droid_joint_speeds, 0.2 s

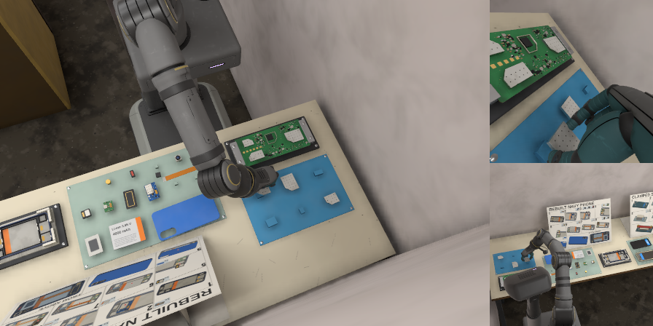R joints 14 52 20 71 24 63 -109, 554 91 47, 5 0 -100, -8 100 0, 16, tips 12 21 104, 13 61 105, 6 37 54. Torso joints 523. Base. Camera 789 -76 879, -34 17 -93, 36 93 4

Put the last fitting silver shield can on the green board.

[0.24, -0.50, 0.27, 0.76, 0.10, -0.35, -1.11, 0.99, 0.000, 0.000, 0.000, 0.000, 0.000, 0.000, 0.000, 0.000, 0.000, -0.001, 0.000, 0.000, 0.00]
